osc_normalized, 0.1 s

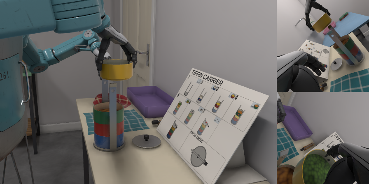R 441 95 1083, 0 0 -100, 87 49 0, 96, tips 15 -9 122, 21 110 120, 4 108 122. L 399 385 986, 15 -21 -97, -54 80 -26, 60, tips 15 -9 125, 21 -84 125, 4 -84 125. Base. Camera 439 -757 1232, 9 96 -27, 100 -9 2

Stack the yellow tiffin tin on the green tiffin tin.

[-0.035, 0.051, 0.000, 0.000, 0.000, 0.000, -0.84, 0.000, 0.000, 0.000, 0.000, 0.000, 0.000, 0.000, 0.000, 0.000, 0.000, 0.000, 0.000, 0.000, 0.000, 0.000, -0.27, 0.000, 0.000, 0.000, 0.000, 0.000, 0.000, 0.000, 0.000, 0.000, 0.000, 0.000, 0.000]
